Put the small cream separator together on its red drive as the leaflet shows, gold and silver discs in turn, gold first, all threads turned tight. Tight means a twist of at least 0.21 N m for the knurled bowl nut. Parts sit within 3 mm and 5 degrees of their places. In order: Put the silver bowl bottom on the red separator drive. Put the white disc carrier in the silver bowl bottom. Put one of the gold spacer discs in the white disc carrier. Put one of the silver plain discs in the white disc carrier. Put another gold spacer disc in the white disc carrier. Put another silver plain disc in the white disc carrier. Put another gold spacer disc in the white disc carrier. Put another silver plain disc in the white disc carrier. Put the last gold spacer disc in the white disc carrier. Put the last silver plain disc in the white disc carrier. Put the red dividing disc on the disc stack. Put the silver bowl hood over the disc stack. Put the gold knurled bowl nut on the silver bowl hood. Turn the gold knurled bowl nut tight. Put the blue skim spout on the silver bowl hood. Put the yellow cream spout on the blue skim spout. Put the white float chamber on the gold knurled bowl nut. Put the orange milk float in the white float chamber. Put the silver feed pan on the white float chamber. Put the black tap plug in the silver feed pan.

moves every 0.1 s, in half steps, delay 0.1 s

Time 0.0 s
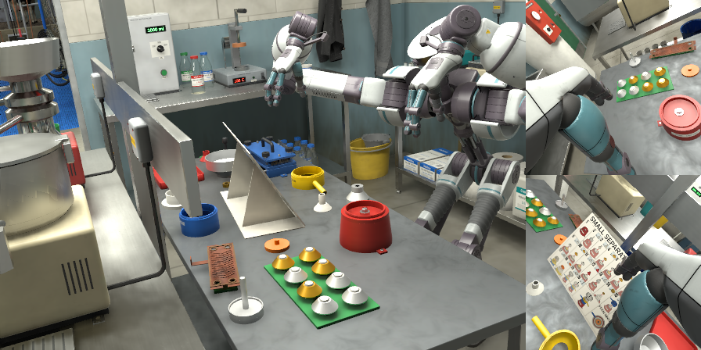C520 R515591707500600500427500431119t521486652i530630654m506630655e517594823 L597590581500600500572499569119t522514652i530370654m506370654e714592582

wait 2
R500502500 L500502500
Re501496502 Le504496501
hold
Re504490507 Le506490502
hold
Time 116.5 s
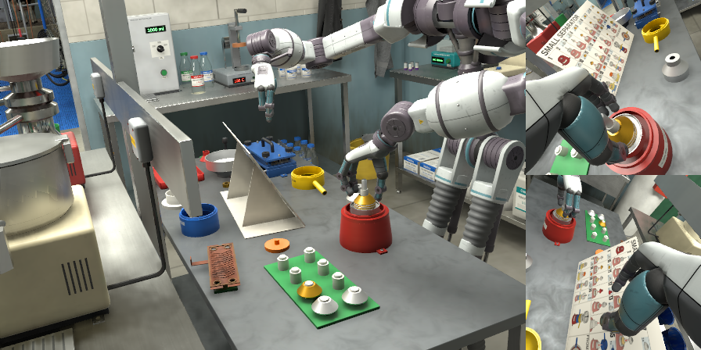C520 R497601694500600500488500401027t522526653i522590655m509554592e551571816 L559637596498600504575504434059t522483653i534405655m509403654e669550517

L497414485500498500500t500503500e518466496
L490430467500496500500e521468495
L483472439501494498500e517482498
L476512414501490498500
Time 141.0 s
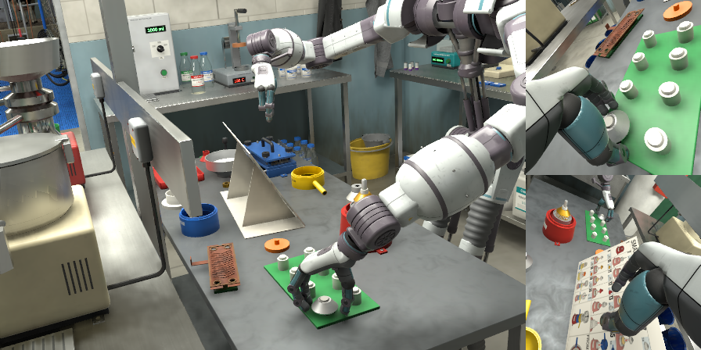C520 R497601695500600500488500401027t522526653i522590655m509554592e551571816 L521670510500600499592500461065t522484653i533399655m509399654e641568526

Lt500496500i500505500m500505500
Lm500505500
Lt499500500i500502500m499500500
Lt500498500
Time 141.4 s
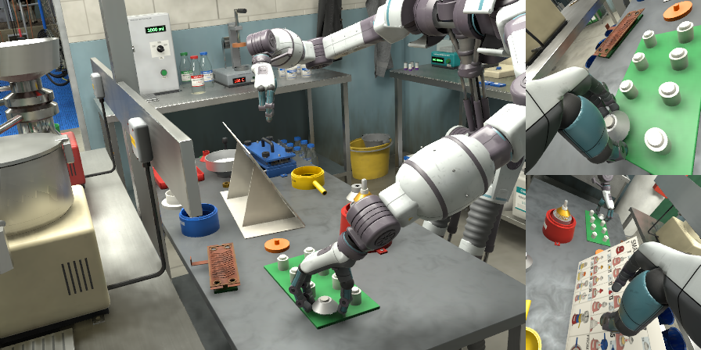C520 R497601695500600500488500401027t522526653i522590655m509554592e551571816 L521670510500600499592500461055t522481653i534405655m509405655e641568526

L500502500
Lt500496500i500503500m500502500
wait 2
Li500503499
L500496500
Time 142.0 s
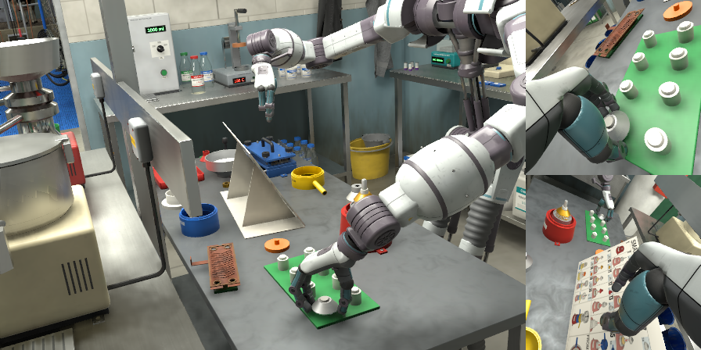C520 R497601695500600500488500401027t522526653i522590655m509554592e551571816 L521670510500600499592500461055t521480654i534405655m508405655e641568526

L500478500
L502456501e511470488
L503436506e518458483
L508430518e527456480
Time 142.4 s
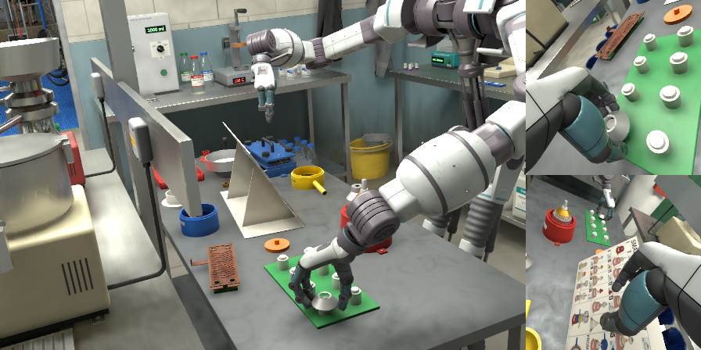C520 R497601694500600500488500401027t522526653i522590655m509554592e551571816 L521666510500600499592500461055t521480654i534406655m509405655e642565524

L521438545501506498500e538460480
L531446569501510498500t502497500i499502500e549462481
L537452584500510500500e552464485
L539452587502510501500e548466487
